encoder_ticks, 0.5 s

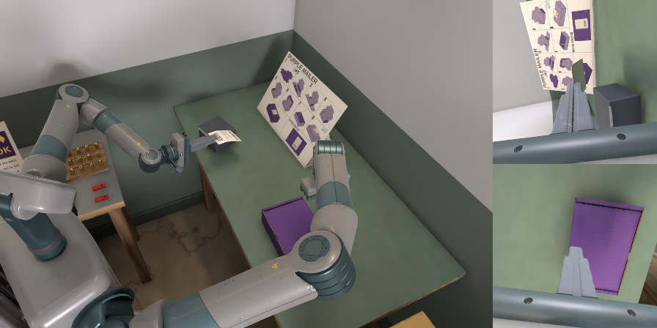R joints 118 29 -120 81 -68 77 -26, 711 -229 183, 7 -3 -100, -93 35 -8, 0. L joints 93 58 -120 132 -15 -69 19, 682 278 144, 98 -8 -17, -17 1 -99, 0. Torso joints 608. Base. Camera 109 -580 1118, 44 51 -74, 75 -66 -1
3388,2384,681,2965,1278,2929,1747,0,3112,2713,680,3545,1877,1259,2269,0,608,0,0,2048

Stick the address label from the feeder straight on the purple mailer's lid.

3387,2385,680,2967,1277,2928,1747,0,3074,2496,729,3567,1936,1082,2254,0,609,0,0,2048
